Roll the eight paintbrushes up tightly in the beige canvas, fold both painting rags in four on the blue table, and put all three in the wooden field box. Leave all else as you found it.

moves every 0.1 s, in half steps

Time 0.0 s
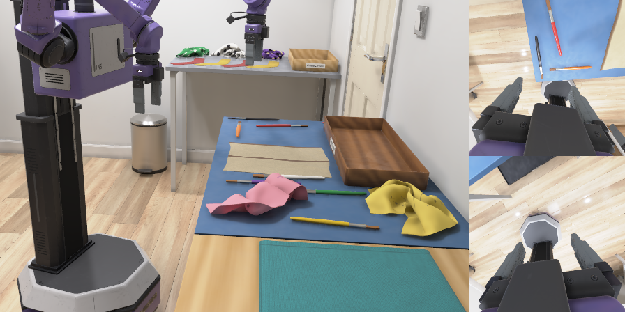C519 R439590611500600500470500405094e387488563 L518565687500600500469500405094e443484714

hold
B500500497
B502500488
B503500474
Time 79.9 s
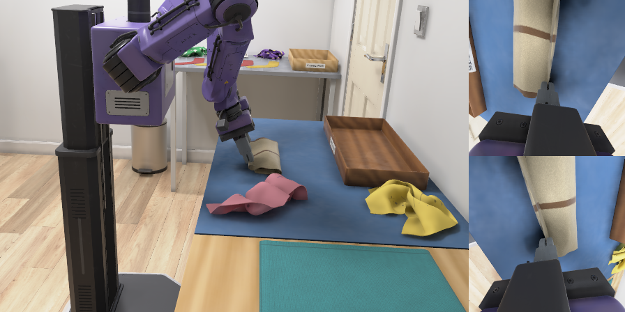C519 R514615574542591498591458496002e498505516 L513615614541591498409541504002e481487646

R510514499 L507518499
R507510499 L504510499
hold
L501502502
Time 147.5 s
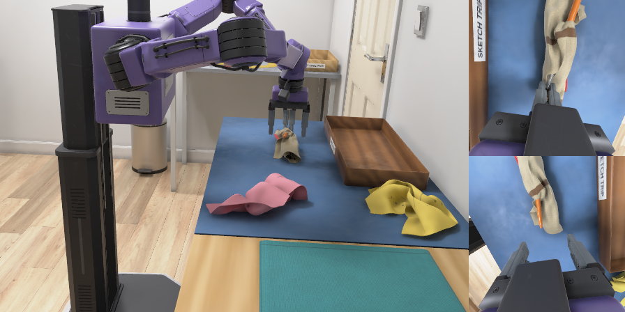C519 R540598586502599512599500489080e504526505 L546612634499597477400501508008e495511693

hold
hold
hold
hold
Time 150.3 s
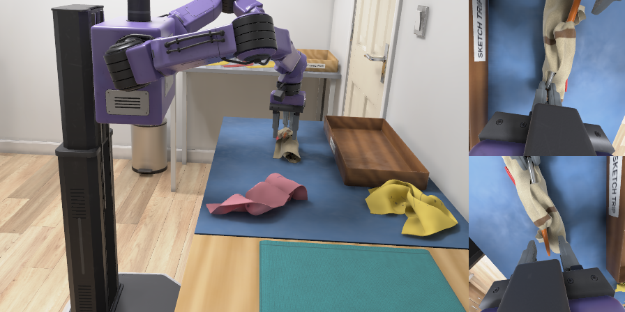C519 R540605599500600500598500481040e510525525 L546612634499597477400501508008e495511693

R500500500
R500500500500500500495
hold
R500500500500500500495
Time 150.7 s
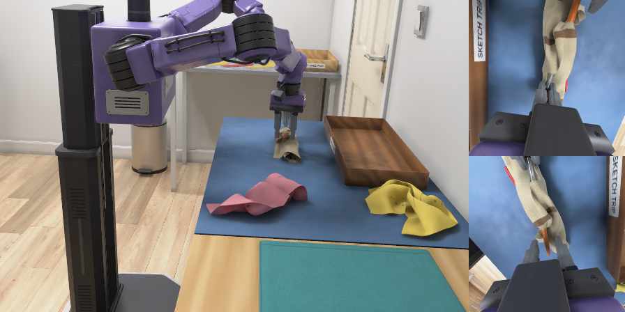C519 R540605600500600500598500481030e510525525 L546612634499597477400501508008e495511693

hold
R500500500500500500495
hold
R499500498500500500495
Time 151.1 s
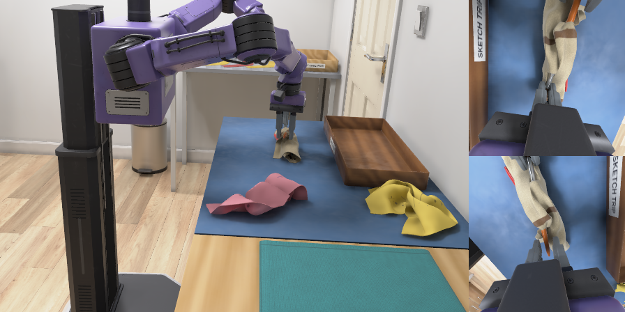C519 R540605600500600500598500481020e510525525 L546612634499597477400501508008e495511693

hold
R500500500500500500495
hold
R498498501500500500495
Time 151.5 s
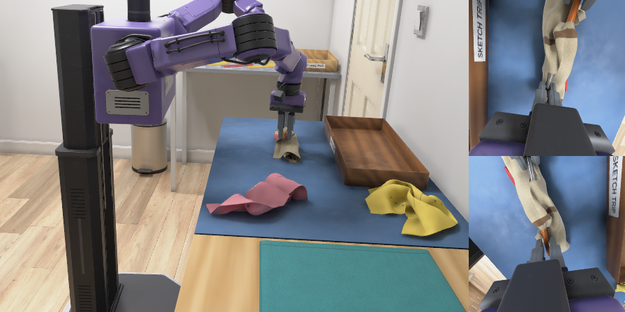C519 R540605599500600500598500481010e510525525 L546612634499597477400501508008e495511693

hold
R500498500500500500497
R500500500
L500500500501496502500
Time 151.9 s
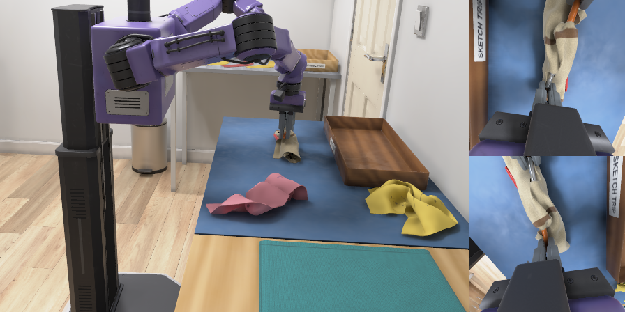C519 R540605600500600500598500481008e510525525 L546612634499597477400501508008e495511693

hold
R500500500500500500497
hold
hold
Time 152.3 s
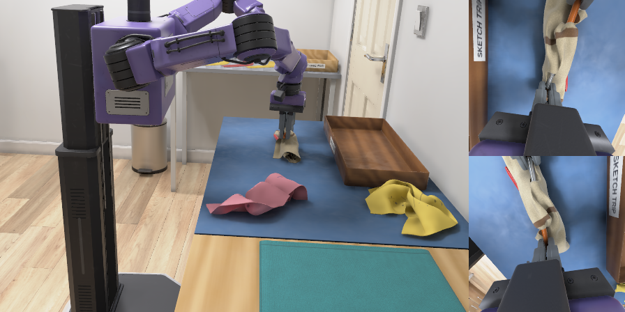C519 R540605600500600500598500481007e510525525 L546612634499597478400501507008e495511693

hold
hold
hold
hold
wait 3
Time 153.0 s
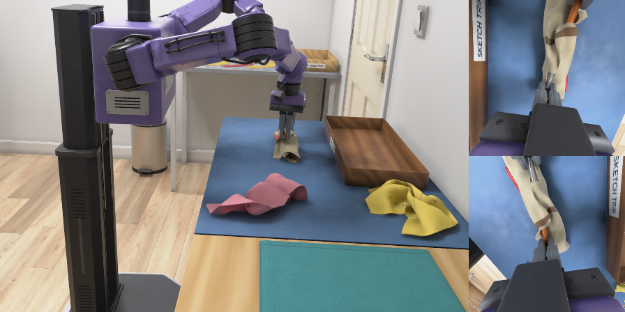C519 R540605600500600500598500481007e510525525 L546612634499597478400501507008e495511693

L500500500500500500518
hold
hold
hold
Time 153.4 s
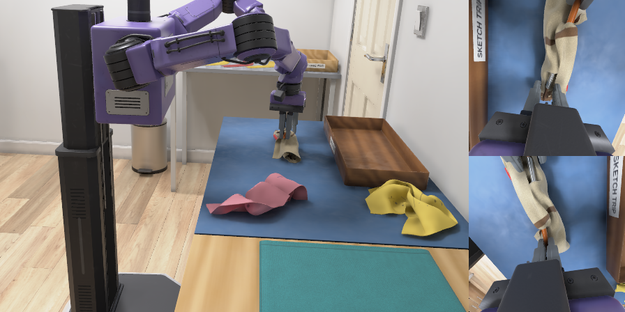C519 R540605600500600500598500481007e510525525 L546612634499597478400501508026e495511693

L498498501
L498492504504500499500
L498486510509500498500
L499482520513500499500
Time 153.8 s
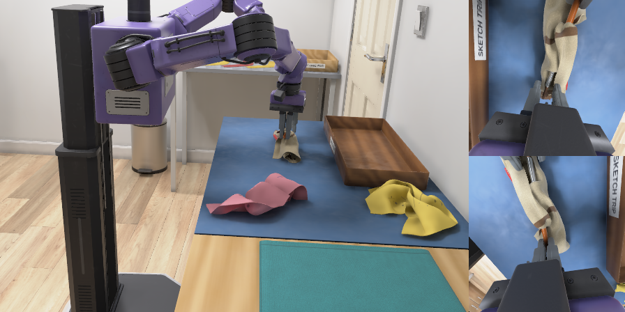C519 R540605600500600500598500481007e510525525 L546611635499598479400501507026e495509692

L498482528516500500500e489480494
L497482537518500500500e488480495
L496488541520500499500
L494492542520502499500
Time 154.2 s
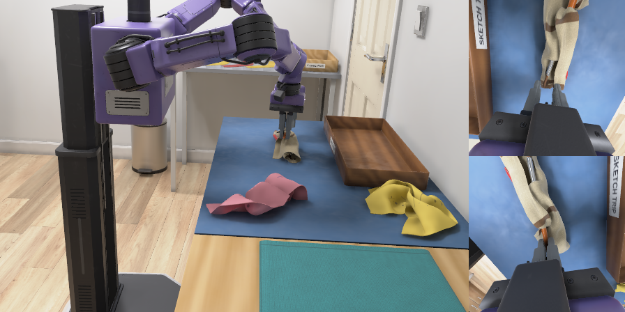C519 R540605600500600500598500481007e510526525 L546608641500599489400501507026e493506691

L496498538518502500500
L499500530516500500500
L500502521511500501500
L499500511507500499500
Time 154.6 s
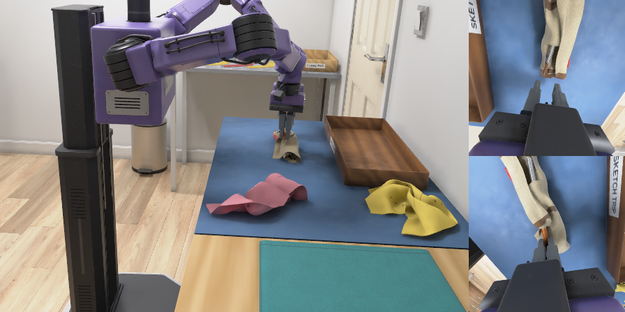C519 R540605600500600500598500481007e510525525 L545608646500600498400500508026e492504689

L500500506
hold
hold
hold
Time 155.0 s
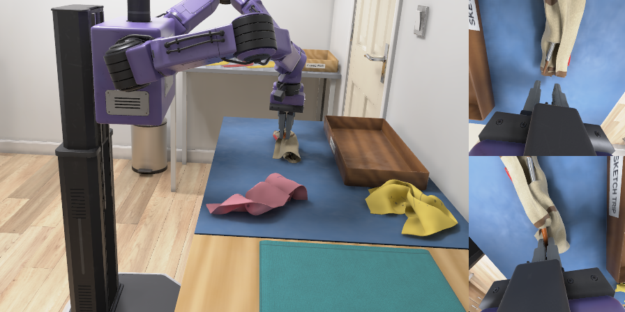C519 R540605600500600500598500481007e510525525 L545608647500600500400500508026e492503689

L499502496500500500497
L496502493
L494506490500500500497
L491510487500500500497
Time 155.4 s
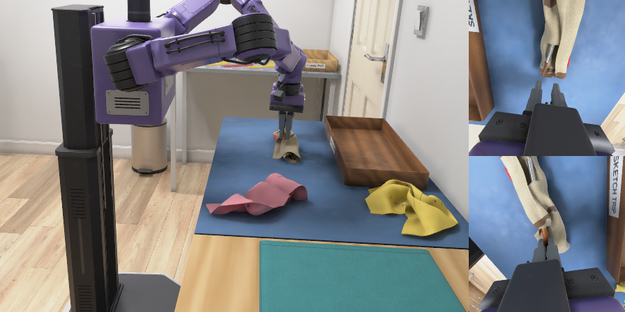C519 R540605600500600500598500481007e510525525 L545608646500600500400500508022e492503688

L491516487500500500497
L492520488500500500497
L493522492500500500497
L495524494500500500497
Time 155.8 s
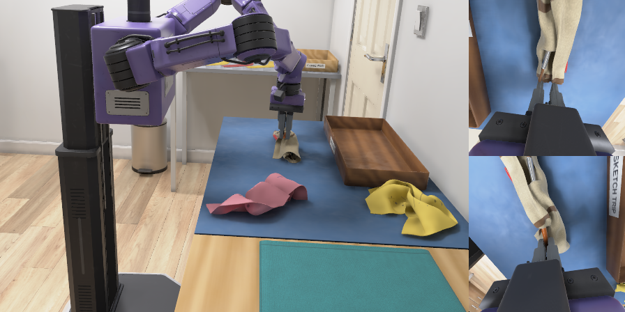C519 R540605600500600500598500481007e510525525 L544611644500600500400500508016e494504686

L495524494500500500497
L496524495500500500497
L497524497500500500497
L497524497
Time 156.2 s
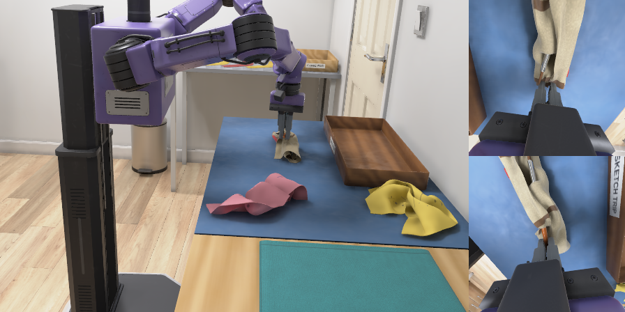C519 R540605599500600499598500481007e510525525 L543615643500600500400500508010e495505685

L499520498500500500497
L499516498
L500510500
L500502500
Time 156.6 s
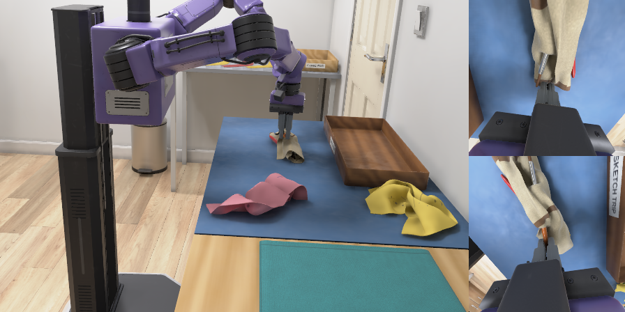C519 R540605600500600500598500481007e510525525 L543617643500600500400500508003e496506684

hold
hold
hold
hold
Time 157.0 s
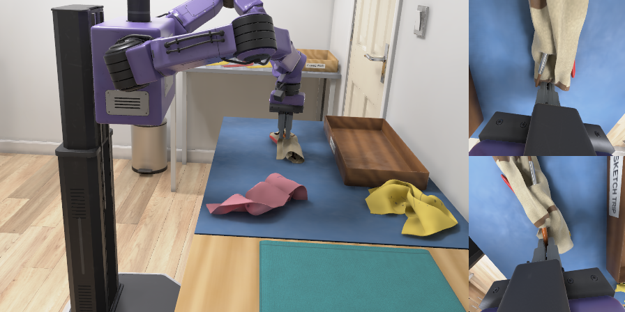C519 R540605600500600500598500481007e510525525 L543617643500600500400500508003e496506684

hold
hold
hold
hold
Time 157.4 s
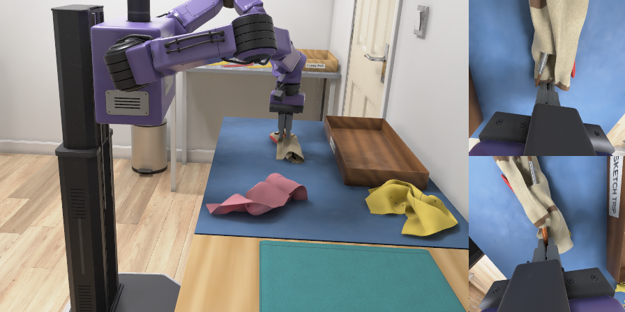C519 R540605600500600500598500481007e510525525 L543617643500600500400500508003e496506684

hold
hold
hold
hold
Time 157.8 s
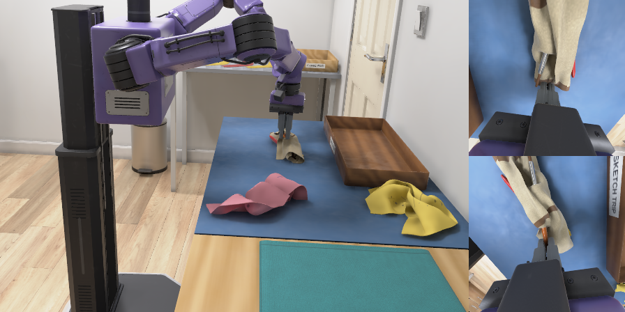C519 R540605600500600500598500481007e510525525 L543617643500600500400500508003e496506684

hold
hold
hold
hold
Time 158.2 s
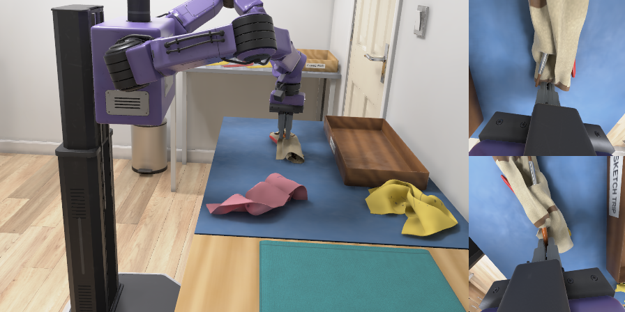C519 R540605600500600500598500481007e510525525 L543617643500600500400500508003e496506684

hold
hold
hold
hold
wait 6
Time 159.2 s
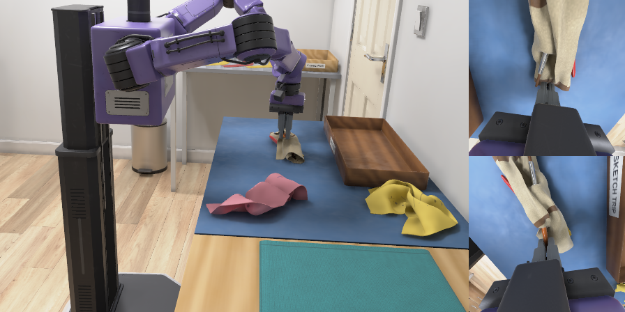C519 R540605600500600500598500481007e510525525 L543617643500600500400500508003e496506684

hold
hold
hold
hold
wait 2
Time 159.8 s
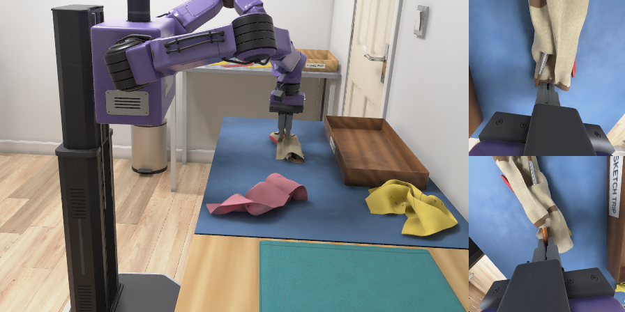C519 R540605600500600500598500481007e510525525 L543617643500600500400500508003e496506684

hold
L500504500
hold
hold
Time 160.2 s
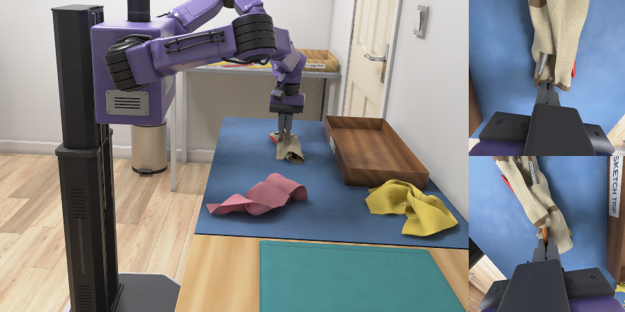C519 R540605600500600500598500481007e510525525 L543617643500600500400500508003e496506684

hold
hold
hold
hold
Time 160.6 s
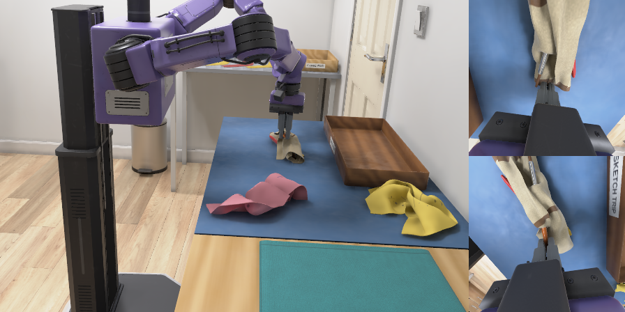C519 R540605600500600500598500481007e510525525 L543617643500600500400500508003e496506684

hold
hold
hold
hold
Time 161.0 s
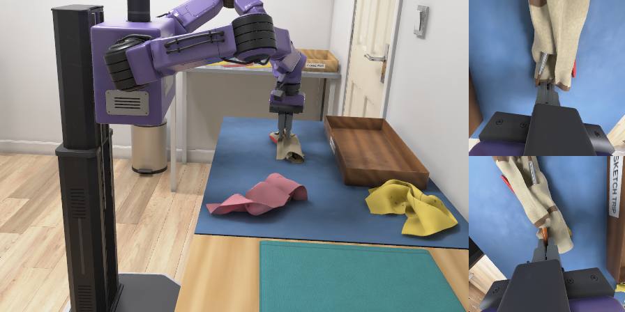C519 R540605600500600500598500481007e510525525 L543617643500600500400500508003e496506684

R500500497
R499498493
R497496487
R497494481
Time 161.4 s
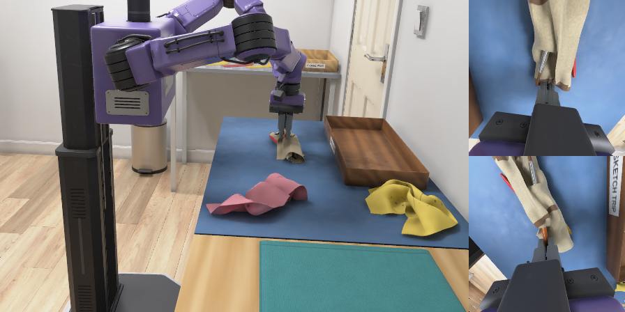C519 R539604599500600500598500481007e510525524 L543617643500600500400500508003e496506684

R496494477
R495494476
R493494474
R493494474
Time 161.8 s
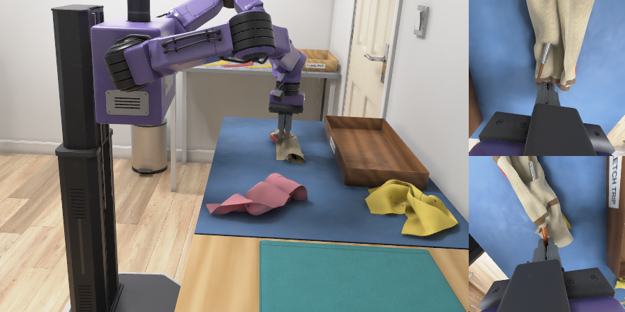C519 R539604595500600500598500481007e509524520 L543617643500600500400500508003e496506684

R495492473
R495492473 L500502500
R495492473
R495494476e492500475
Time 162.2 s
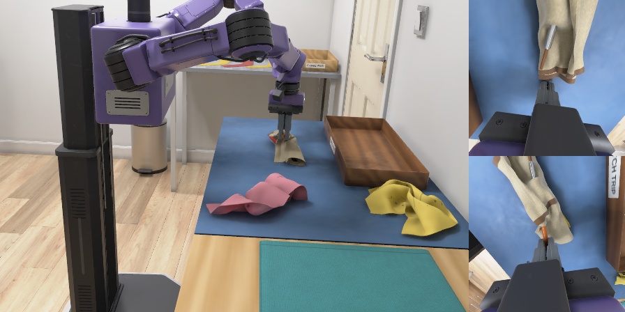C519 R538603591500600500598500481007e507523516 L543618643500600500400500508003e496506684

R495494476e492502475
R494494478e492502475
R496496480
R497496487
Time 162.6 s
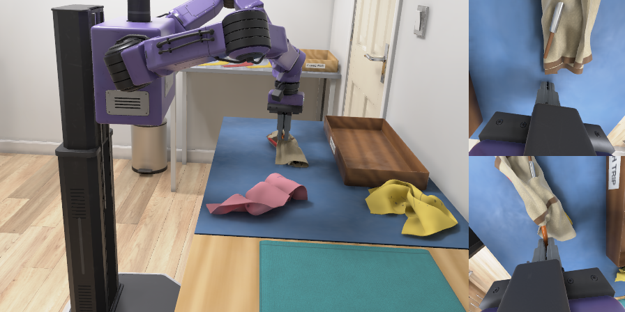C519 R537601586500600500598500481007e506523512 L543618643500600500400500508003e496506684

R498498491 L500500500
hold
hold
hold
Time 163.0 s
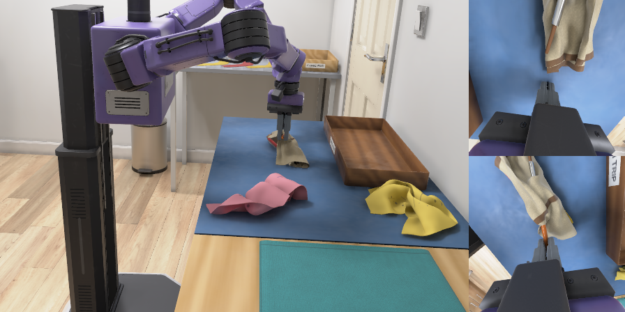C519 R537601585500600500598500481007e505523511 L543618643500600500400500508003e496506684

hold
hold
hold
L500494500
L499486498497500500514
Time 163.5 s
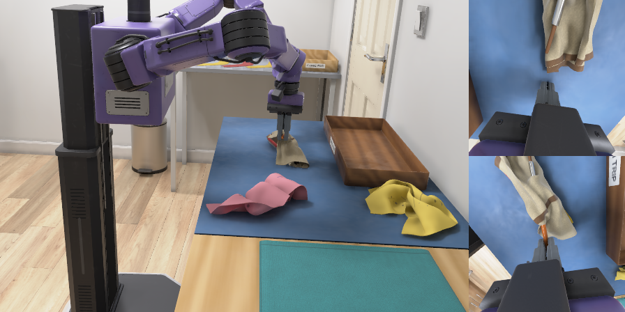C519 R537601585500600500598500481007e505523511 L543617643500600500400500508009e496506684

L497476497496500501500
L496468495493500501517
L496464493493500501500
L494464490493500501520
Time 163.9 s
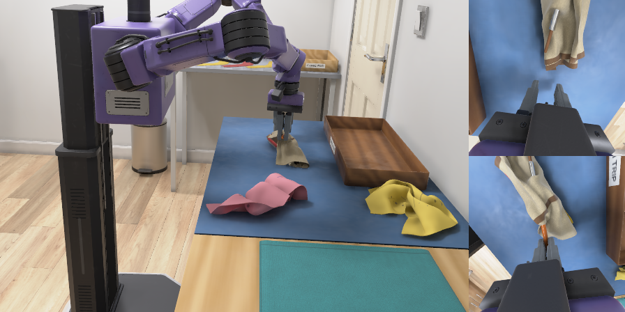C519 R537601585500600500598500481007e505523511 L542613642500600497400500508034e494504687

L492466488493500501500
L490468485490500501527
L489470481490500501500
L489472478489500502504
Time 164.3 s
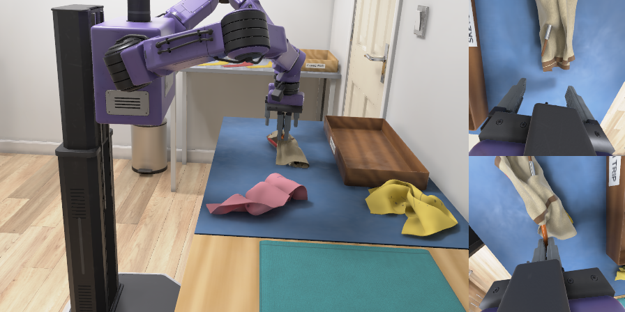C519 R537601585500600500598500481007e505523511 L541607639500600491400501508085e491503690

L492480478490500501500
L496488483491500502500
L498494489
L499498496497500500500
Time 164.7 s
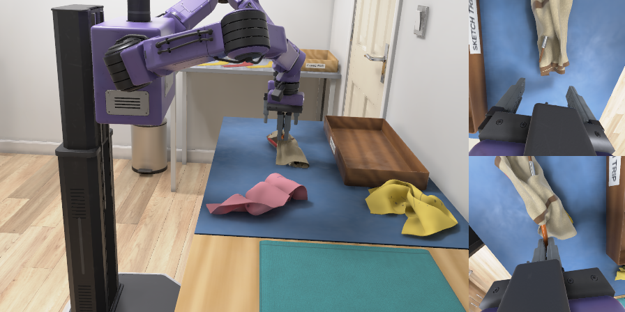C519 R537601585500600500598500481007e505523511 L540605637499599487400500508085e490503691

L499500498
hold
hold
hold
L498498494500498500497
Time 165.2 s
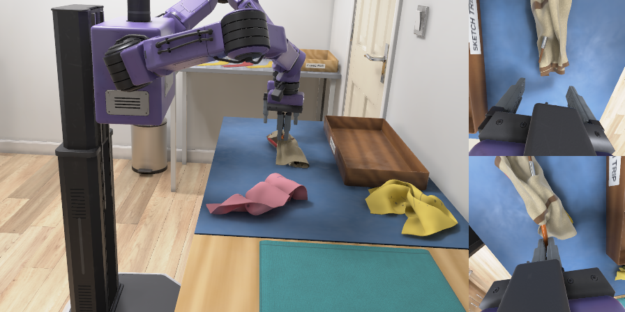C519 R537601585500600500598500481007e505523511 L540605637500599486400501508085e490502692

L495498488
L489496478501496502497
L487496469501494502500
L484498463501492502497
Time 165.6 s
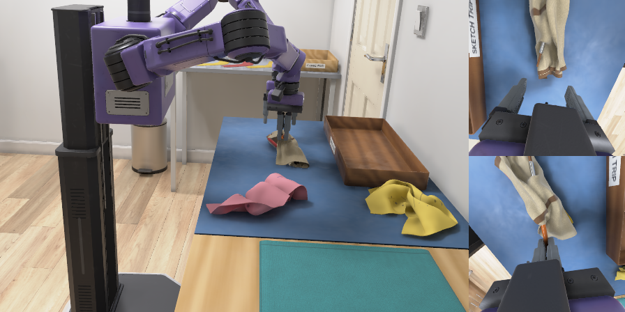C519 R537601585500600500598500481007e505523511 L539604634499599487400500506079e490501689

L483502462503492500500
L480506462503492500497
L480510462501492502500
L484516463501492502497e513500470
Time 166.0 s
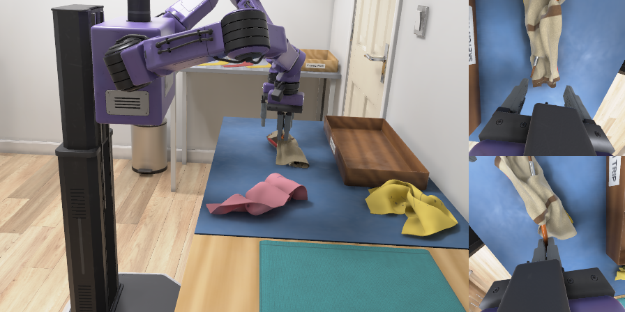C519 R537601585500600500598500481007e505523511 L536605628500599488400500501073e491499683

L485522468501492502500
L489528472501492502497
L490532479503492500500
L494530487501494502497
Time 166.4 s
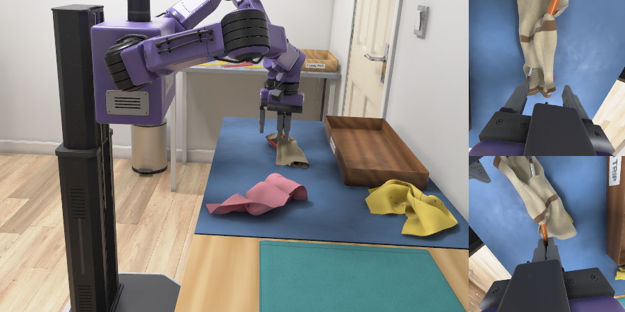C519 R537601585500600500598500481007e505523511 L534609623499599489400499497067e494500678

L495524494
L499514498500498500497
hold
L498506501501500502497
